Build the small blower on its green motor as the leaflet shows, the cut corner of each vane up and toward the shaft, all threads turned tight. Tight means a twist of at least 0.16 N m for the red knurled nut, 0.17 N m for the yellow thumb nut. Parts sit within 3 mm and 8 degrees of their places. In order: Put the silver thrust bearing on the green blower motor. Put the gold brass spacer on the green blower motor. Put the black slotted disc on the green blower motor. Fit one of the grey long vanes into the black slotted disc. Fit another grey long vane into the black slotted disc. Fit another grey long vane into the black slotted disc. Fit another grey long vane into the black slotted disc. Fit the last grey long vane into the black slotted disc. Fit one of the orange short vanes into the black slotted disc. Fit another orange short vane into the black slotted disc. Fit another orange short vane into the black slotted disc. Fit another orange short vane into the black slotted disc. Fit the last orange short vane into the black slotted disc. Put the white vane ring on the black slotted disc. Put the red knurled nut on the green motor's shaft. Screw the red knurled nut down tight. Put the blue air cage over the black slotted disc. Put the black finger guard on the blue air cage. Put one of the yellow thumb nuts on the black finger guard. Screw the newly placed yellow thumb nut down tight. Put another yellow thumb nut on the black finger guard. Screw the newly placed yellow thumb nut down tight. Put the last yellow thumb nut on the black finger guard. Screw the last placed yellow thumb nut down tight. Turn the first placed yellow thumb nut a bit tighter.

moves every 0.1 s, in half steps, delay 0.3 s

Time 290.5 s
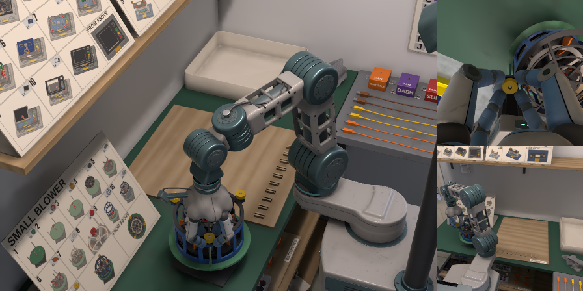C541 R487803513500600500565500576034t500474657i526500657m500526657r473500657e544723555

R500500500500420500500
R501500502500400500500
R500500500500396500500
R500498500499394498500
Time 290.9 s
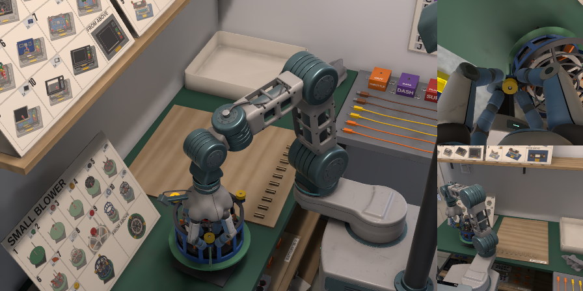C541 R487803513500600500531500595036t500473657i527500657m500527657r473500657e544723556

R500500500499394498500
R500500500500396500500
R500500500500396500500
R500500500500394500500
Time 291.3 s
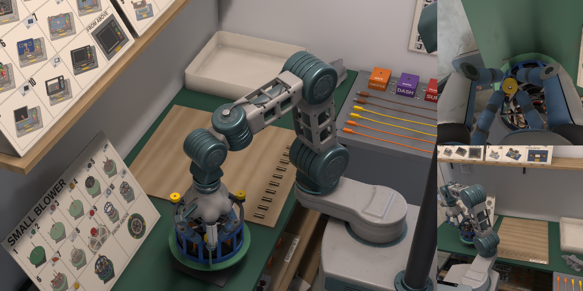C541 R487803513500600500464500593036t500473657i527500657m500527657r473500657e543723556

R500500500500394500500
R500500500500396500500
R500500500500396500500
R500500500499396498500
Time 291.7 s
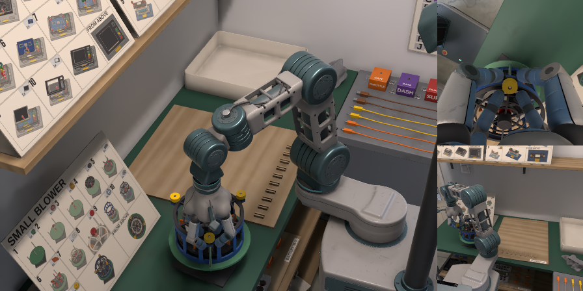C541 R487803513500600500409500540036t500473657i527500657m500527657r473500657e543724557

R501500502501394497500
R501500502502394499500
R500498500500396500500
R500498500500396500500
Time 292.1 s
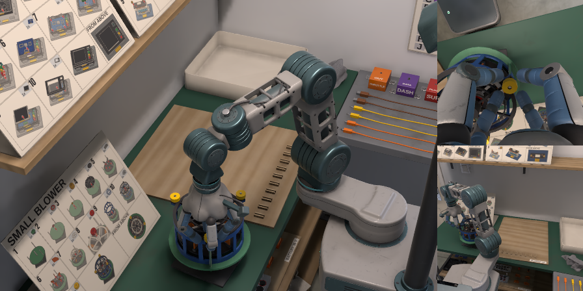C541 R487803513501600500407501464036t500473657i527500657m500527657r473500657e543724557

R500500500500396500500
R500500500500394500500
R500500500500394500500
R500500500500396500500
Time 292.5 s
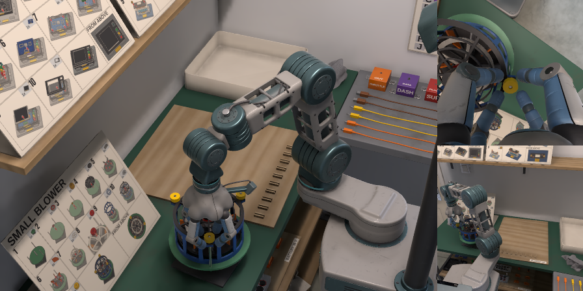C541 R487803513500600500468500405036t500473657i527500657m500527657r473500657e543724557

R500500500500396500500
R500500500500394500500
R500500500500394500500
R500500500500396500500
